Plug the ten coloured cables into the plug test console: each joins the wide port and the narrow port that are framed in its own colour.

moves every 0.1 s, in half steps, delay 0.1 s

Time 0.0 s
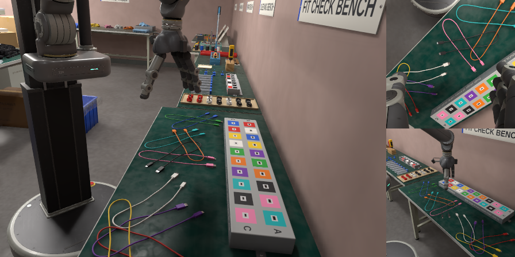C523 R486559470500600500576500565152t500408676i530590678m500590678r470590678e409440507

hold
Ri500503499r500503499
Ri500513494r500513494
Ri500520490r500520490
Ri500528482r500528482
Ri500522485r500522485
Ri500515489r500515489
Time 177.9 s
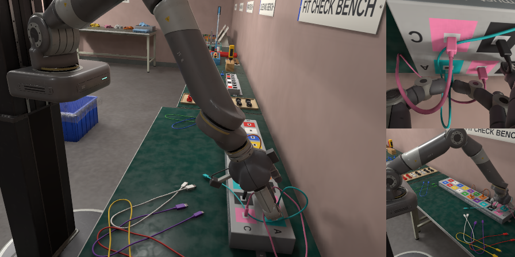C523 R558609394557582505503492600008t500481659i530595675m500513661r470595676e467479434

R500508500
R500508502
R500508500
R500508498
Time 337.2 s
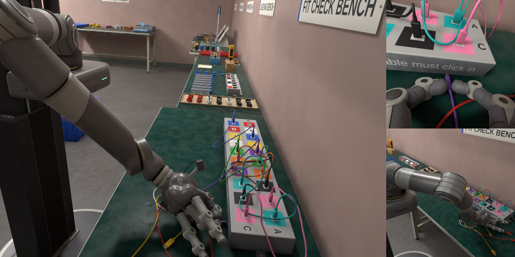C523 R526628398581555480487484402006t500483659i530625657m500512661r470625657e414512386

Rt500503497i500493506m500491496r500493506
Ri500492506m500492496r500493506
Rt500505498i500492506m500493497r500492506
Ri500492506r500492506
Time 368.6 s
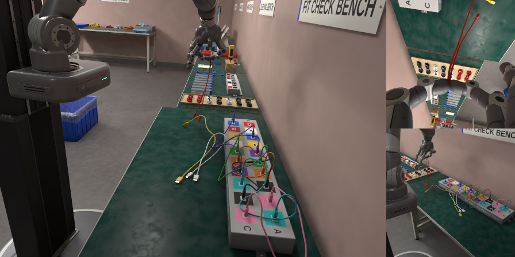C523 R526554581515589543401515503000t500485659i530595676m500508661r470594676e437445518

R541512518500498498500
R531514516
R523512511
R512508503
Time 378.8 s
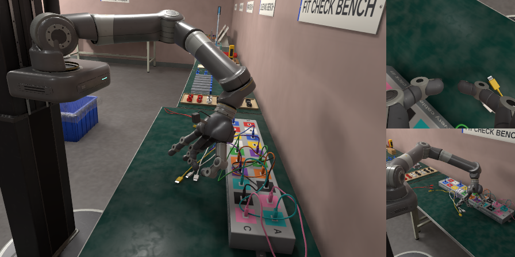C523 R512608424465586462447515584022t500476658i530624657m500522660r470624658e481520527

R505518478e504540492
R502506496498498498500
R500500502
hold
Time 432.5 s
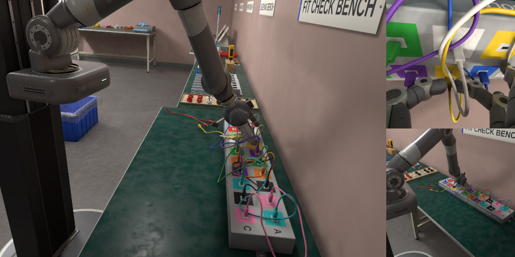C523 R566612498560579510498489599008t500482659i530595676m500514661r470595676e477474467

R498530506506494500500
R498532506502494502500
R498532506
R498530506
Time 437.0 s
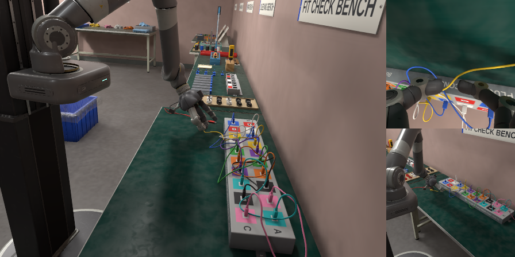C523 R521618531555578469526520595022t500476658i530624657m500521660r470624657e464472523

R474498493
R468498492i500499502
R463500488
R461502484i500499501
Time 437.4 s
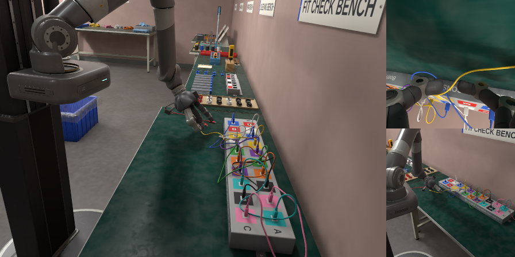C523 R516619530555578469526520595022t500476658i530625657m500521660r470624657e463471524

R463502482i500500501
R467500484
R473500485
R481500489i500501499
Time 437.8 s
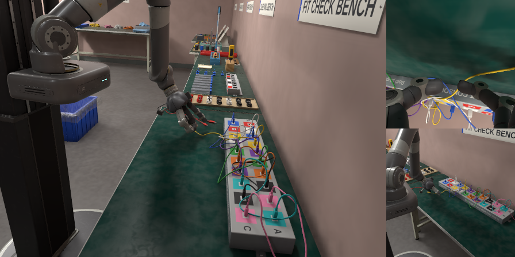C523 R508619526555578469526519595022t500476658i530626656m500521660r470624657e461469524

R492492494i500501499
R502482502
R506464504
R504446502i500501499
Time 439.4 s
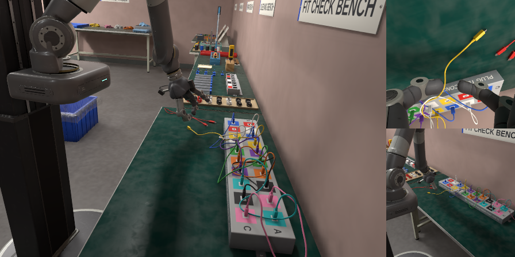C523 R506605534541591504538479590022t500476658i530623658m500521660r470624657e454451500

R500502508535510518500e526510425
R501504510533510518500
R501506510533510520500
R503508510539512526500
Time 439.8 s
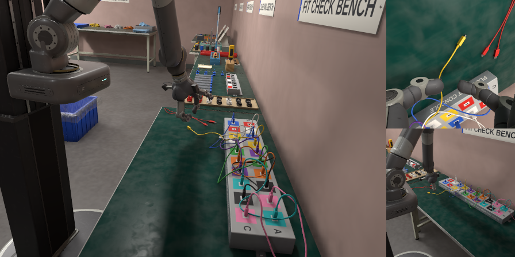C523 R506606537530592525549463579022t500476658i530623658m500521660r470624657e460453484

R503510514544512534500
R505514516548514540500
R505518518550514545500
R505524518549514549500
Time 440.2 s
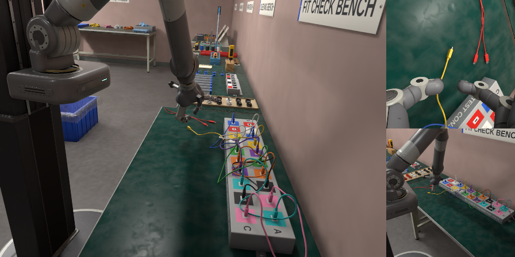C523 R506608540512586550567455560022t500476658i530623658m500521660r470624657e469465461

R503528518547512554500
R503534518543508554500
R503538518537506554500
R501542518526504541500
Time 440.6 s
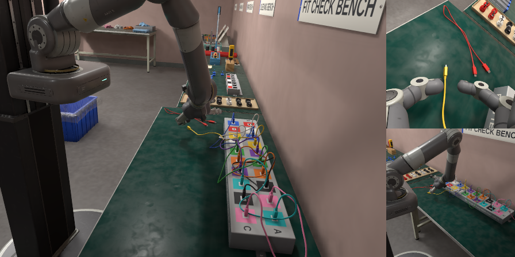C523 R507613545488564576587469539022t500476658i530623658m500521660r470624657e479486452

R499542518513502521500
R497528512506500508500
hold
hold
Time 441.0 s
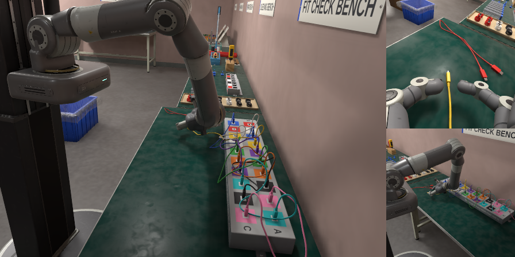C523 R506621549477549584592483535022t500476658i530623658m500521660r470624657e486503453

R500500500
hold
R498502508
R495506520
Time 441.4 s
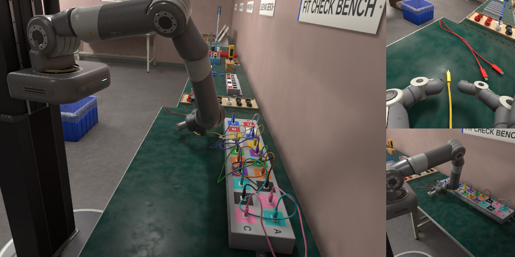C523 R506622549478549584592483535022t500476658i530623658m500521660r470624657e486503453

R493512526498502500500
R493518524498504498500
R495518516
R496518508500502500500
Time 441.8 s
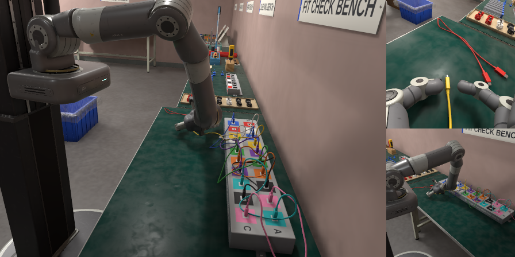C523 R505625555479550584593482534022t500476658i530623658m500521660r470624657e487507455

R500516504
R500514502
hold
Rt500501500m500499500
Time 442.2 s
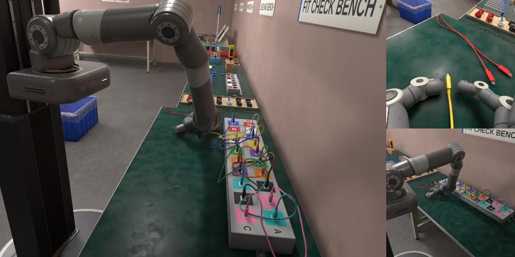C523 R505627555479550584593483533021t500477658i530623658m500521660r470624657e488509455

R500506500t500505500m500495500
hold
Rm500495500
Rt500504500m500495500
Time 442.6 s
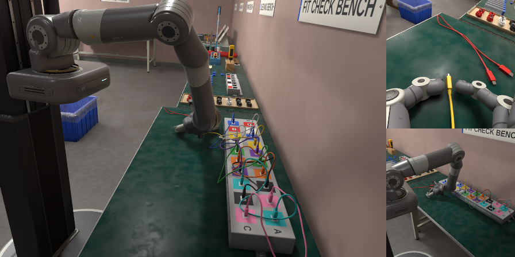C523 R505628555479550584593484533015t500479658i530623658m500517660r470624657e488509455

Rt500504500m500495500
Rt500504500m500495500
Rt500505500m500495500
Rm500495500
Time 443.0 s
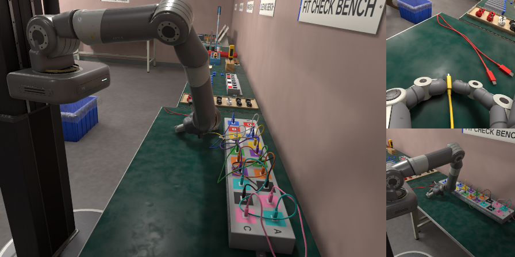C523 R505628555479550584593484533007t500482658i530623658m500512660r470624657e488509455

Rt500505499m500498499
Rt500501499i500501499m500497498r500500501
Rt500503497i500498502m500495496r500498502
Rt500504497i500493505m500492495r500493506
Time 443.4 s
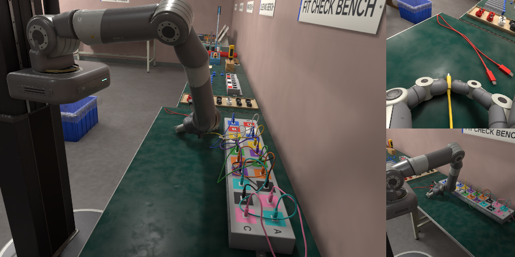C523 R505628555479550584593483533004t500483659i530623659m500511661r470625656e488509455

Ri500491508r500493506
Rt500505498i500491507r500492506
Ri500494504m500493497r500492506
Ri500495503r500492506
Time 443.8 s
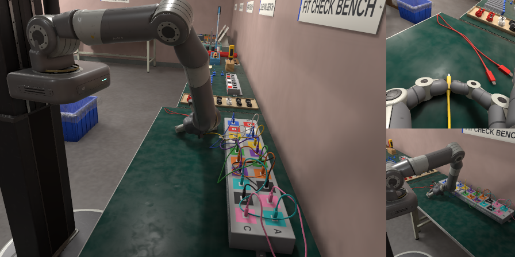C523 R505628555480550584593483533003t500483658i530612667m500509659r470618663e488509455

Ri500494504r500492506
R500486498t500508496i500495503m500488494r500492505
R500460498t500511494i500495503m500485491r500492505
R506426496496500500500m500484491r500492505
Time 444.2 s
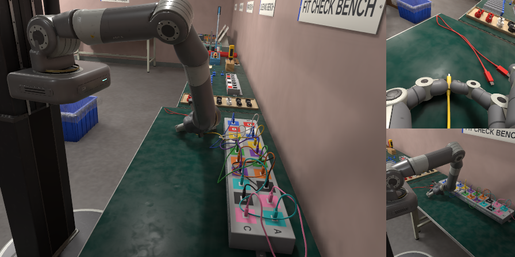C523 R505625555480550584593483533002t500484658i530606671m500509660r470611668e487508455

R512402493488502501500t500508496i500496502m500489494r500492505e472384532
R518392491476504503500t500507496i500496502m500490495r500492505e458364544
R522392491466504504500t500508496i500496502m500488494r500492504e444368541
R527396485460506504500t500509495i500496502m500486492r500493504e437376549
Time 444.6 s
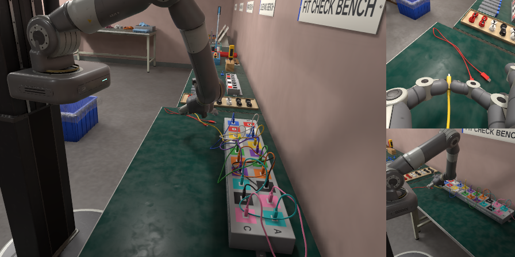C523 R508604553481561577594488532002t500484658i530602673m500509660r470602673e481485459

R533404482454508504500t500510494i500496502m500484491r500494503e432386574
R537412482450510503500t500511493m500484490e429398600
R539420482446512501500i500497501e430418610
R541424480444514499500
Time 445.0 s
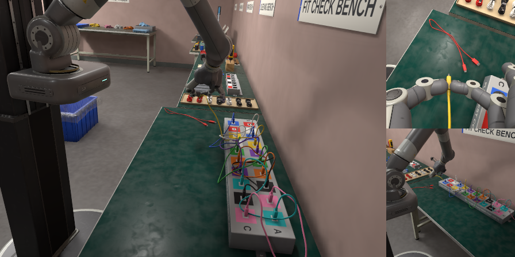C523 R515584548485584553596501527001t500484658i530598675m500509660r470595676e466460475

R547434477444514497500
R549444477442516495500t500511494i500498500
R553458475439518491500
R557470473437518487500
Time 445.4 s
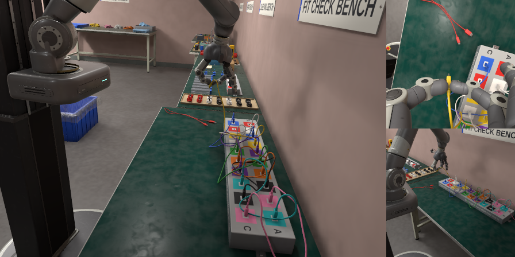C523 R526571542491598515599507512001t500484658i530595676m500509660r470595676e455451495

R558490469435520485500
R562512467435520483500
R562544465441516481500
R558572461449514481500
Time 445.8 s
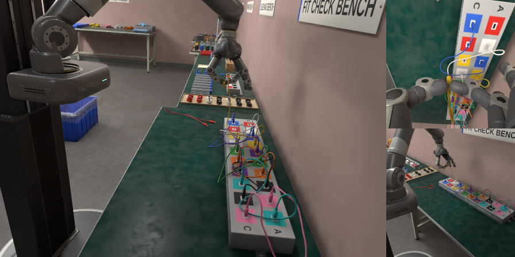C523 R539570534500595470600498495001t500484658i530594676m500509660r470595676e457459515

R548594459463508486500
R540608460479504491500
R530610460
R520606461
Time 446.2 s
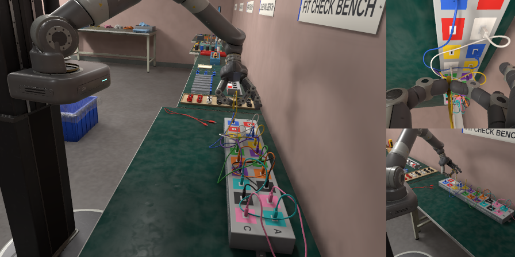C523 R549594524505586449599488490001t500484658i530594676m500509660r470595676e468482528

R512590467
R507570474
R503540484
R500516494
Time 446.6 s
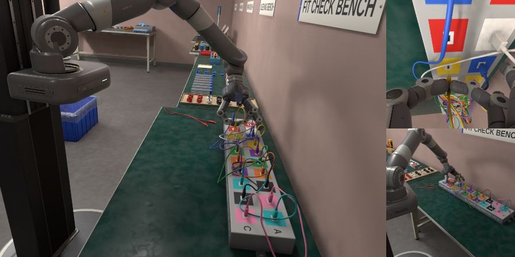C523 R551609519505586449599488490001t500484658i530594676m500509660r470595676e472490528

Rt500510494m500485491r500499500
Rt500507496i500499501m500490495r500498500
Rt500505497m500493497
R498502498500494498500i500500501
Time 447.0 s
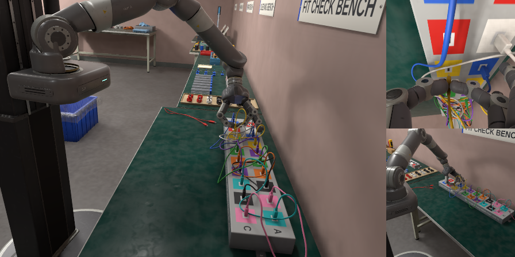C523 R551609519506586449599488491002t500484658i530594676m500509660r470593677e473490528

R496506498500490496500r500501500
R494510498500488496500
R494510498500488496500
R496508498500492498500
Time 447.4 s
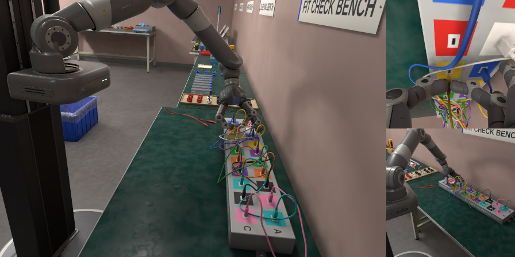C523 R550611518512586450599485498002t500484658i530594677m500509660r470594676e471488528

R498508498
R500508498
R500508500
Rt500506497i500500499m500492496
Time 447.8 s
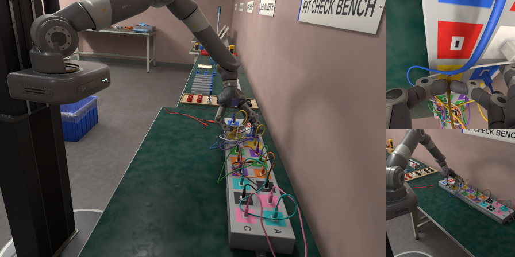C523 R550613518514586450599485501002t500484658i530594677m500509660r470594676e471488529

Rt500507496m500490494
Rt500508496i500501499m500488494
Rt500509495m500487493
Rt500510494m500485491
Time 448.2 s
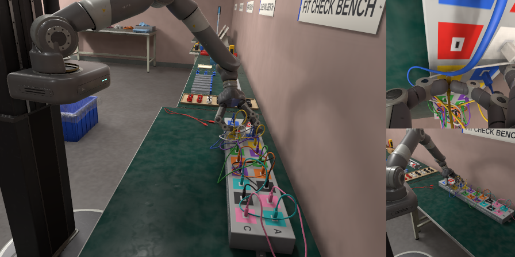C523 R550613518514586450599485501001t500484658i530594676m500509660r470594676e471488529

R500500498t500511494m500484491
R500494498
R504492498508496502500t500510494m500485491
R506496498520490503500t500507496i500499501m500490495r500499500
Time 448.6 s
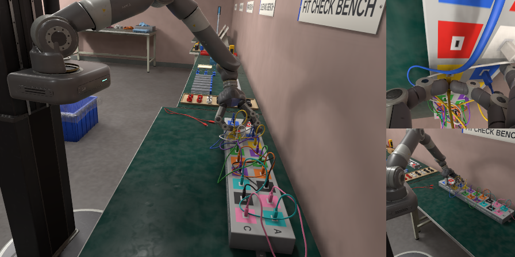C523 R550612518514586451599485501001t500484658i530595676m500509660r470594676e471488529

R506500498518492503500m500488494
Rt500509496m500487493r500501500
R500504502502500500500t500506497m500490495r500500501
R500506500m500492496r500500501
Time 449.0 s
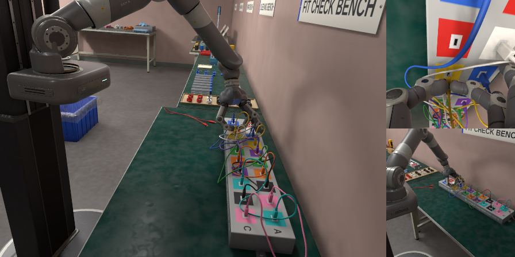C523 R551612518514590460599486504001t500484658i530594677m500509660r470594676e472483523

R500506498r500499500
R500508500m500491495r500500499
Rt500507496i500501499m500489494
Rt500508496m500487493
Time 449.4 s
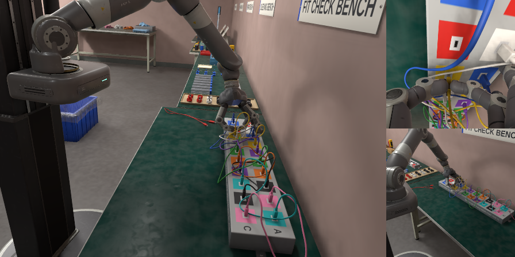C523 R551613518514591460599486504002t500484658i530594677m500509660r470593677e472484523

Rt500509495m500486492
Rt500510495m500484491
Rt500512493i500501500m500481488r500501500
R500508498t500518488i500503499m500472480r500503499
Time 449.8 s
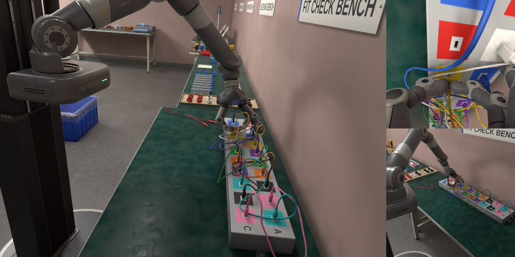C523 R551613518514591460599486504001t500484658i530594676m500509660r470594676e472484523

R500512500498500500500t500522486i500502499m500468475r500502499
R500518500496500500500t500522485i500499500
R500522500496500498500r500499501
R500526500498498498500m500467475
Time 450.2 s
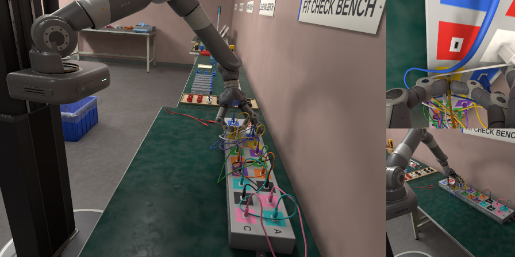C523 R551614518515590458599486504001t500485657i530596676m500509659r470596675e472485524

R500532500498498498500
R500532500
R500532498500498500500
R500532498
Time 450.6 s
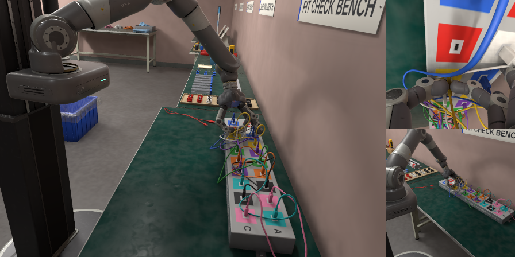C523 R551615519517589458598483504001t500485657i530595676m500510659r470595676e472486526

hold
R500522498
R500510498
R500508498
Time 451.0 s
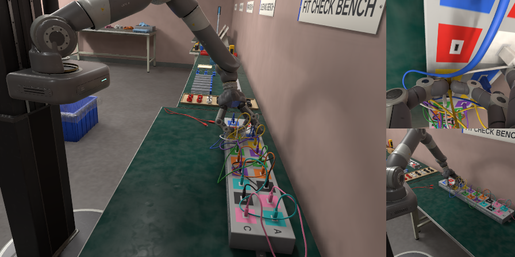C523 R551615519517589458599484504001t500485657i530595676m500510660r470595676e472486525

R500508498
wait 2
R500506498t500520487i500501500m500468476r500501499
R500502498t500511493i500510495m500481487r500511494
R500500498t500498499i500521488m500501497r500519489
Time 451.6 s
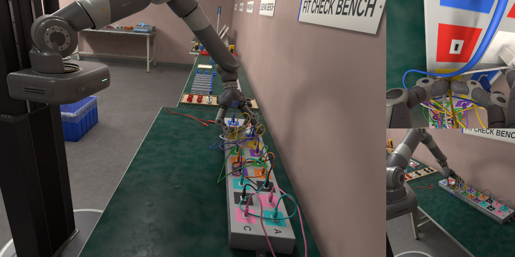C523 R551614519516589458599484504001t500485657i530596675m500509660r470595676e471485525

R498496500t500492500i500521487m500512500r500522487
R490478509t500490501i500519487m500514501r500518487
R477454521i500519485m500513501r500513490
R455438528t500496501i500517485m500505501
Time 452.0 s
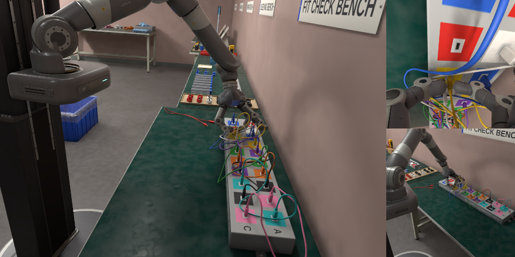C523 R550613519516589458599484505015t500480657i530615664m500518659r470617663e470484525

R436432531i500513488
R421430530504500500500i500504496m500498500
R419434526512502497500i500497503
R439450521534508494500i500494506
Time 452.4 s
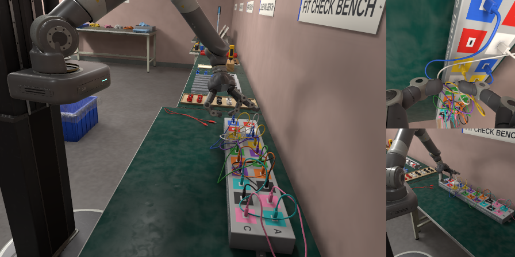C523 R537598526518590459598483505024t500476658i530631650m500523660r470624657e459468526

R463468518554512491500t500501500i500494506
R479482517561516487500
R485494525561522483500
R488504533561526481500
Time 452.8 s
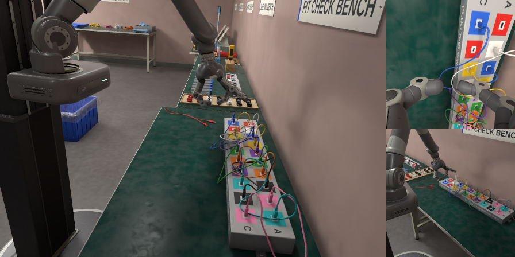C523 R527590532525597495596475487022t500476658i530625656m500522660r470624657e449449507

R492512536559528479500
R494518534553532479500
R494520536549536479500
R494524542545538478500
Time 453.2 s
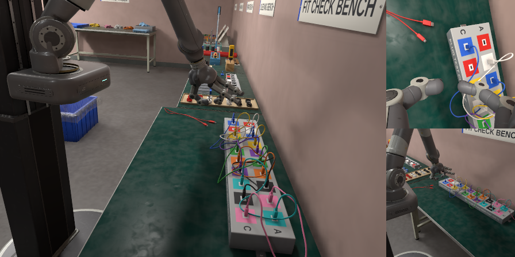C523 R525593541542587525585472455022t500476658i530625657m500522660r470624657e452449497

R496526544541542478500
R497530548537544480500e535544556
R497532550531546480500e532554576
R497532552527548481500
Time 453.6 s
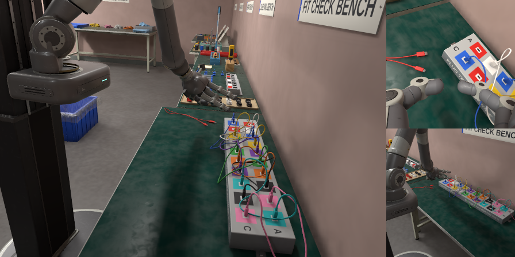C523 R525597550562572532564478427022t500476658i530625657m500522660r470624657e457455504

R497532552521550483500
R499532552517552485500
R499532552511550489500
R499532552508550492500
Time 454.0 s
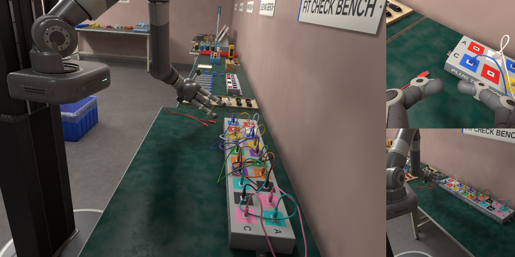C523 R525603561579559516530486406022t500476658i530625657m500522660r470624657e460468523

R499532552506550492500
R499532552502548494500e494574568
R501530552500548498500e507580550
R502530546496548500500
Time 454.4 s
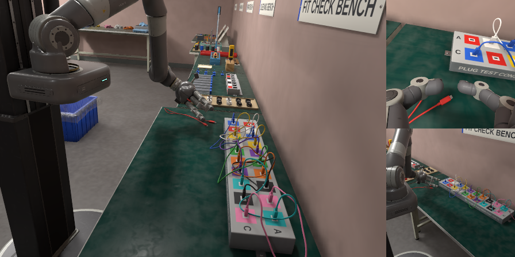C523 R525610572583554489493490401022t500476658i530625657m500522660r470624657e457482541

R500530544494544502500
R496530542494538504500
R498534532494526504500
R499534522496516502500
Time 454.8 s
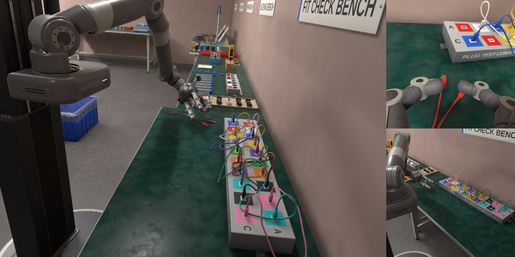C523 R525617582573555459460486409022t500476658i530625657m500522660r470624657e457501552

R501520512
hold
hold
hold
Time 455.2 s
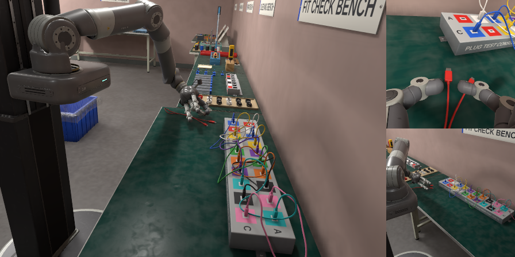C523 R525621585569554453454483413022t500476658i530625657m500522660r470624657e456510555

R510506493502500502500
R519512487502502504500
R523516483502502504500
R519518487504502504500
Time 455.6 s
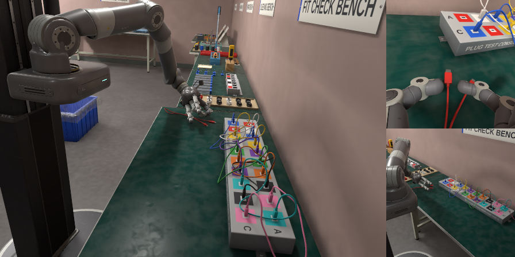C523 R527623583568556453454483413022t500476658i530625657m500522660r470624657e457510554

R512518491
R504518496
R502514498
R500510500
